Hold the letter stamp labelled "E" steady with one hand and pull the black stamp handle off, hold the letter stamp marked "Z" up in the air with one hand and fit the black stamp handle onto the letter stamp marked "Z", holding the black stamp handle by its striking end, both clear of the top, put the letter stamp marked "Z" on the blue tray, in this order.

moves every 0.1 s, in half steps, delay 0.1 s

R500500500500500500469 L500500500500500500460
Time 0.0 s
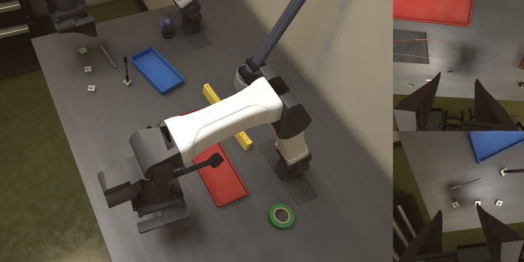C557 R440690458502600500545500411075 L507691325501600501545500411075

R503502497499504499500 L493504505499510499460
R508506491497512497500 L485510513494524497460
R513512485496520496500 L474514522490542496472
R519518482494528495500 L463514531486558495500
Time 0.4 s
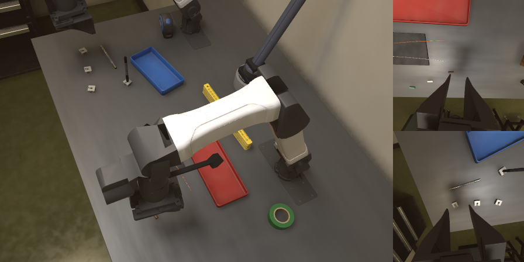C557 R441690456503600499542498409044 L506692326502600499538498408023

R522520479494530495500 L459514539484568494500
R522520476493532493500 L459510542483572495500
R520518475493534493500 L457508545481572494500
R520516475494534492500 L456508549481574494500
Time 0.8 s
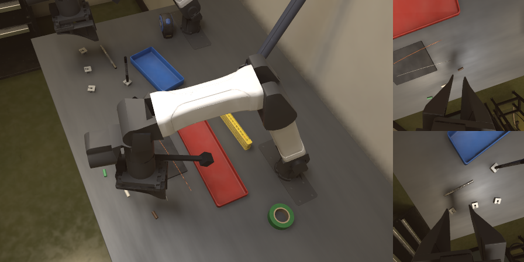C557 R444694453506600495525494403044 L500694333502599489501489401022

R522516476494534492500 L456508554481574491500
R522516476494532492500 L456506557481572491500
R523516475494532492500 L456504560480572492500
R520516475495534490500 L455502564480574492500
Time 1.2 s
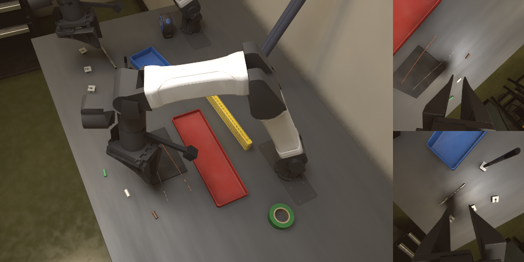C557 R448697449510599491505490401044 L493695342500597478458480411022

R520516478495534490500 L455502570480574492500
R520516478497534489500 L457504577478572491500
R520514478497532489500 L459502581478572491500
R517512478497532489500 L460500585477572493500
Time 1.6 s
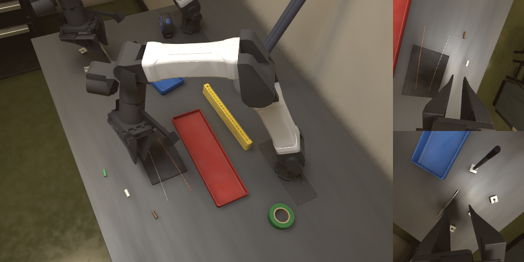C557 R451700446514598486484489402044 L485695355492594468425473440022

R517510478497532489500 L463496591477572493500
R517512478497532489500 L466494596474570493500
R517514478497534489500 L472494602474570493500
R516514479498534487500 L477494609471570493500
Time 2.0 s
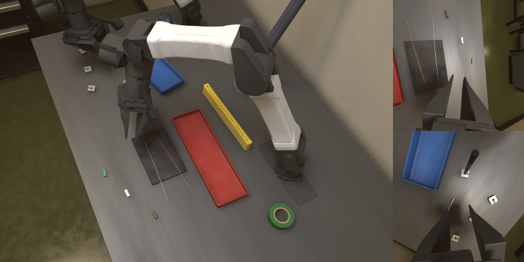C557 R454703442518597482465489407044 L479694370481590461406471480022

R516512479498532487500 L481492613473570494500
R516510479498532487500 L486490614471570493500
R516510482498532487500 L493490618470570494500
R515510484499530486500 L501490620469570496500
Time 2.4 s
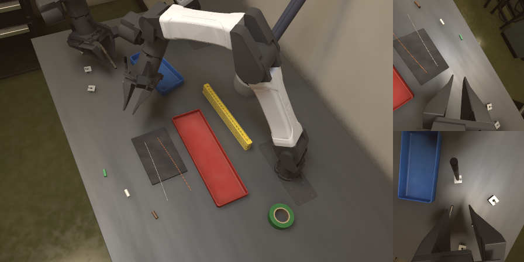C557 R456705439521595477447492416044 L477693389467585458406476524022

R516508485498526487500 L509490627469570496500
R511504488498520490500 L515492630466568496500
R507502493 L523494629464566497500
R505500494500506497500 L532492629464564497500
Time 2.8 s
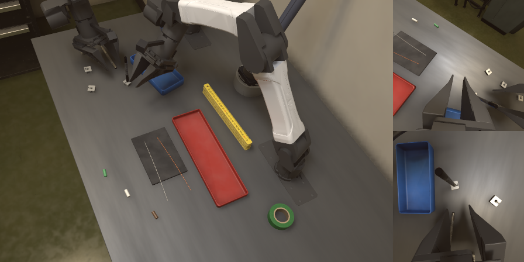C557 R458707437525593474435496424044 L478691410452578459424486563022

L532490613470556500500
L528492588477542501500
L518498560486526501500
L510504531492514500500
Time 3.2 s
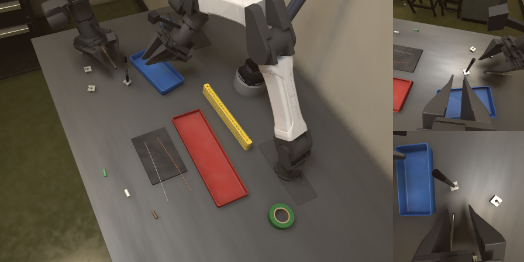C557 R459707437525593474433497426044 L483689428440571464446498584022

hold
hold
R503498497 L497504500
R514504488497498503500 L491506498500498503500
R524510479 L484506496502494504500
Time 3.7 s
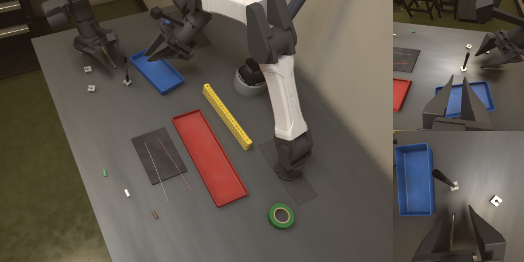C557 R459707437525593474433497426044 L484689430439571465449499586022

R538516470496496502500 L474510496503492508500
R544520467496496502500 L467510497505490510500
R538518473 L464508497505492510500
R530516479499498501500 L466506499506492511500
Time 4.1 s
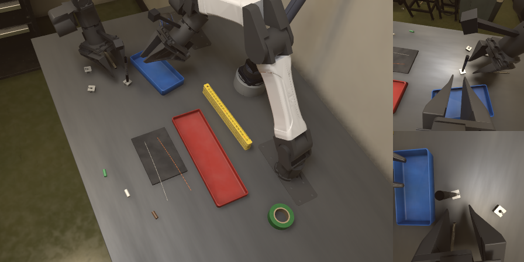C557 R464710433524593473435495424044 L481690430438569463446496584022

R523516483499498501500 L466506499506492511500
R521516486 L469508499506492511500
R517512491 L473508500503492508500
R512508492 L479508500503494506500
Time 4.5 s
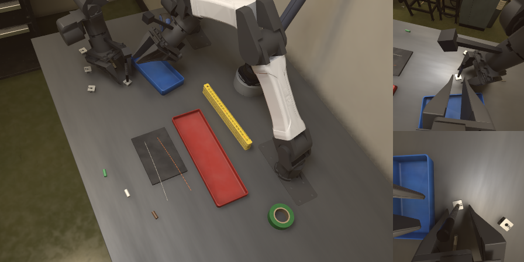C557 R468713430524593473436494424044 L475691430435567463443490582022

R507504495 L486504501502496504500
L493502499
hold
hold
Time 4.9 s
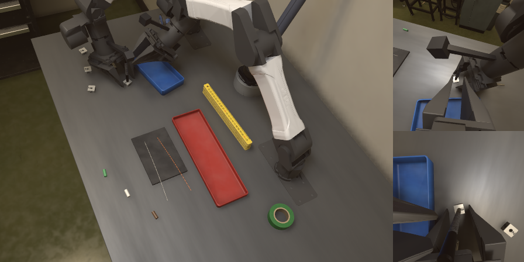C557 R470715429524593473436494423044 L473692430435566462442488580022

R501500496499500499500 L491502495499496501500
R500502494497498497460 L487504488499494501500
R498502493496498499460 L484504485499494501500
R497502492496498499469 L482502487499494501500
L481500491
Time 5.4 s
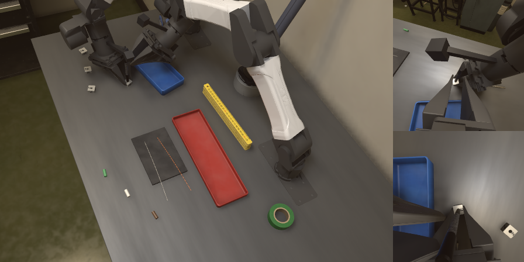C557 R470715429525593472436494423020 L472693428435566461440488579022

L481498494501498501500
L484500494
L488502495
hold
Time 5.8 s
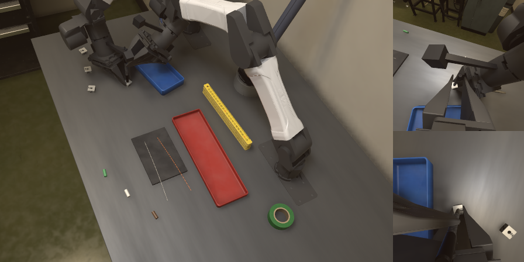C557 R469715428525592471436493423019 L469692427436565460439488578022

hold
hold
L497502500500500500478
hold
hold
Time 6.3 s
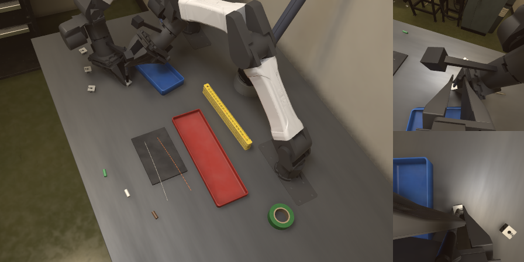C557 R469715428525592471436493423019 L468692427436565460439487578013

L497502500
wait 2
R493512505504500504500 L497486500499500504500
R486520512509498508500 L497468500500500508500
R482528516510500509500 L496456499499498513500
R482532514512500511500 L494442497501498517500
R479532514512500511500 L494434497499498518500
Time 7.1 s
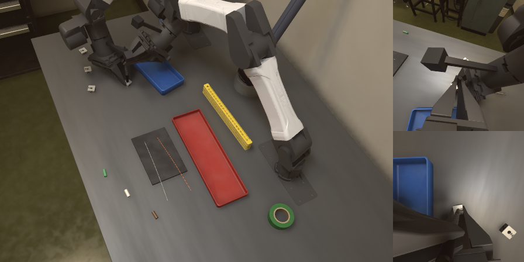C557 R469715429525593472437493423019 L469692427435565460439487578007

R479530514 L494430497
R491520510507500507500 L504444498501498511500
R499512507506500503500 L514458497500498503500
R498510509504500501500 L514460497499500501500
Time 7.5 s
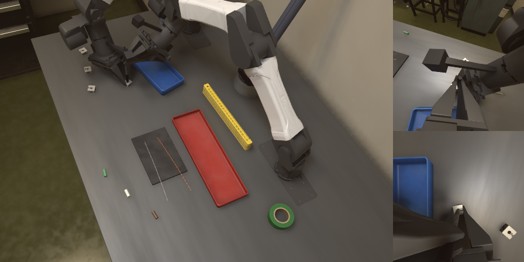C557 R470715428525592472437494423019 L469691427435565460439487578007

R492512509
hold
hold
R475528510509500514500 L494450497498498514500
R467538513512500519500 L486438498498498523500
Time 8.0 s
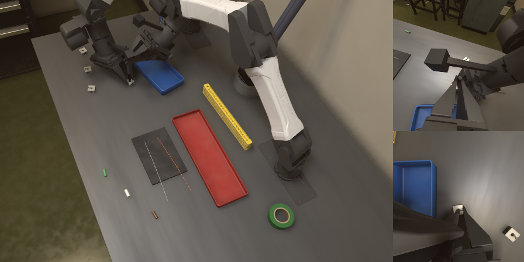C557 R471714429528592472437495423019 L470691427437566460439488578007

R464538513 L484434499498498526500
R469532513
R479522508508502510500 L506484500500500500500
R489512503503502506500 L517508496498502487500
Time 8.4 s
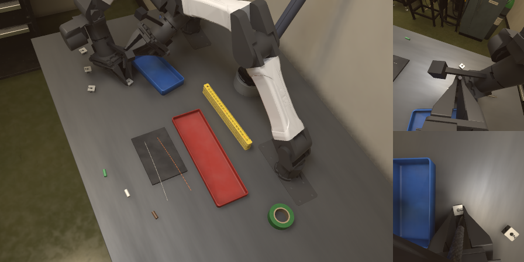C557 R470715429526593472437494422019 L468685427431561460439482577007

R490510505504502504500 L515510498498502487500
R490512505
L504496501
hold
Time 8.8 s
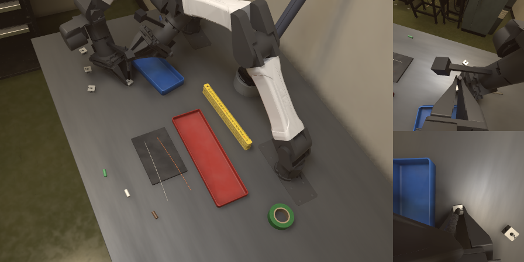C557 R470715429527592472437495422019 L471687426435565460439488578007

R489510506503500506517 L504494501
R494502503500500503500 L514498502
R500494500499498501500 L530498503503502500500
R501492499 L550484502501506501500
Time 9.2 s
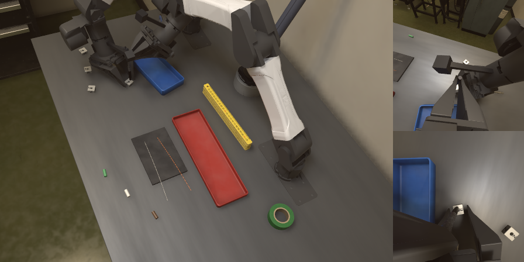C557 R470715429527592472437494422036 L472687427435565460439488578007

R497490500 L566464498501508501500
R485482502500502503500 L573440491500508503500
R472472501500508503500 L569426484500508503500
R449472494504524504500 L553432481500506503500
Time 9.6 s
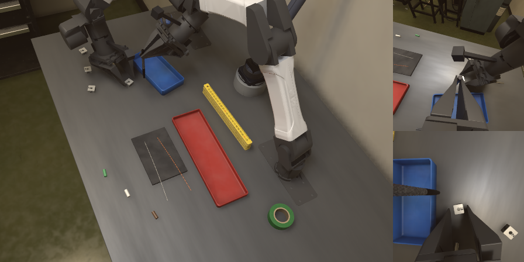C557 R470713429527592472437495422036 L483682426434565463443488581007

R429480486507540504500 L536448481
R415486474509552505500 L521468486
R411490467507558504500 L510482492
R412492466506560503500
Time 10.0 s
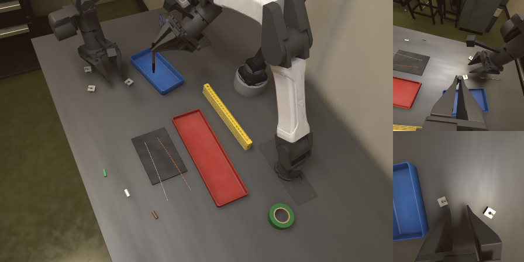C557 R458709426517594470421495439036 L488675424433565464444488582007

R414492470504558504500
R431492478503546503500
R448492485503534503500
R470496492
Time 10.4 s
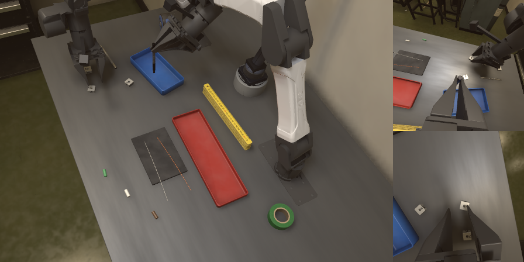C557 R445708421506595469406495465036 L489675424433565464444488582007

R481498497
hold
hold
R499514501
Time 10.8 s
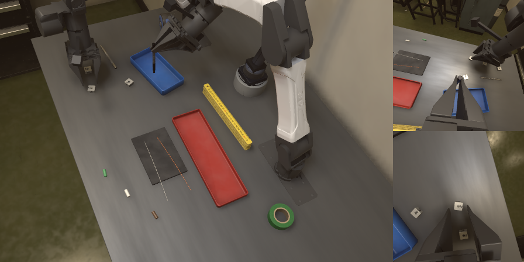C557 R443707421504595469405494470036 L489675424433565464444488582007

R503526503501502499500
R502534504
R502532504503502497500
R501528501
